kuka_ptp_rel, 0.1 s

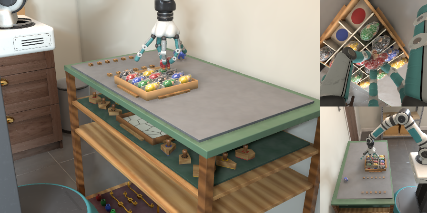R joints 23 34 104 0 42 73, 552 -209 108, 0 -1 -100, -10 -99 1, 31, tips 0 -24 147, 108 -35 134, 14 19 147, -14 18 147, -104 -34 136. Torso joints 679. Base. Camera -307 -1413 522, 53 76 -38, 82 -57 0

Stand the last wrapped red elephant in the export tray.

PTP_REL {A1 -2.80, A2 -0.12, A3 0.38, A4 -0.05, A5 -0.41, A6 3.76}
GRIP(15.9)
